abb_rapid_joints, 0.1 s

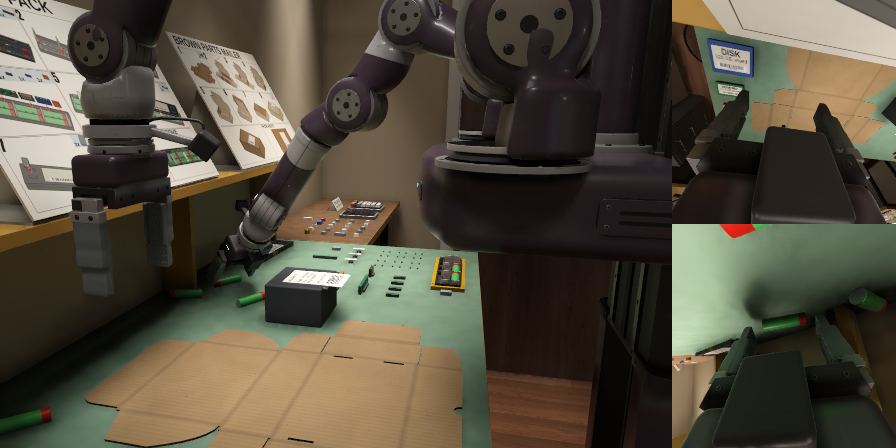R joints 11 60 71 13 -107 15 -55, 601 -354 32, 57 -36 -74, 55 84 1, 86. L joints 3 30 18 104 0 28 -3, 441 206 220, 0 0 -100, 0 -100 0, 94. Torso joints 806. Base. Camera 95 670 384, 24 -95 -21, -97 -25 1
T_ROB_R: MoveAbsJ [11.5,60.2,70.9,13.1,-107.4,14.9,-55.4], vmax, fine, tool0;
T_ROB_R: g_MoveTo 85.7;
T_ROB_L: MoveAbsJ [2.6,30.4,17.5,104.0,0.0,28.0,-2.6], vmax, fine, tool0;
T_ROB_L: g_MoveTo 94.0;
Set_torso [806.2];
Set_base [0.0,0.0,0.0];

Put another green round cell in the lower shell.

T_ROB_R: MoveAbsJ [12.0,64.4,66.3,13.4,-108.6,14.5,-54.7], vmax, fine, tool0;
T_ROB_L: MoveAbsJ [2.6,30.6,17.3,104.2,0.0,27.9,-2.7], vmax, fine, tool0;
Set_base [0.1,0.0,0.0];
